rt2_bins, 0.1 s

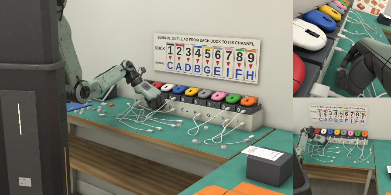R 524 -347 27, 29 -21 -93, -55 -83 2, 1, tips 22 41 129, 24 69 131, 8 54 76, -13 52 67. Base. Camera -1298 -672 552, 95 20 -24, 21 -98 0

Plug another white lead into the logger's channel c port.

0 131 126 128 125 127 127 255 128 128 128 128 128 128 128 128 128 128 128 128 128 128 128
